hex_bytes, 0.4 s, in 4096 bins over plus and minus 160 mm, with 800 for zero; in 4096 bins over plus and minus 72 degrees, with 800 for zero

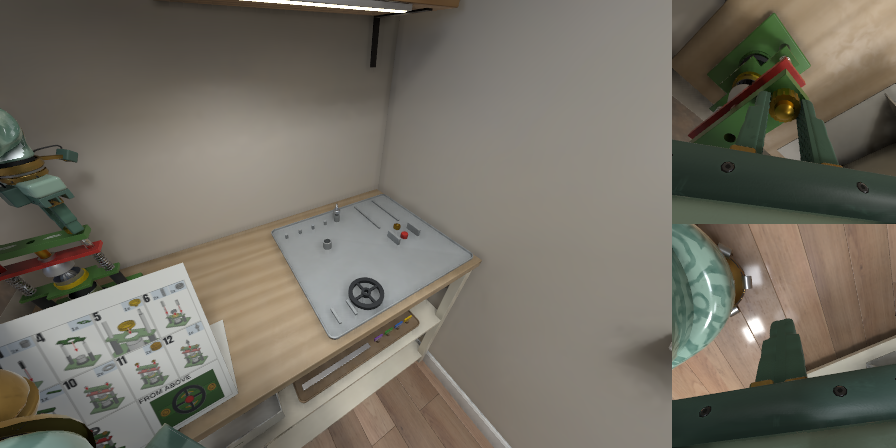R 305 952 -95, 11 98 17, 91 -17 37, 0. L -606 320 406, -1 100 -1, 94 0 -34, 26. Base. Head 20 38. Camera 1418, 0 61 79, 100 0 0

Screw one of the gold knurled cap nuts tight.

800800800800800800FFF8007FF8007F57FF4E79FA800800800800800
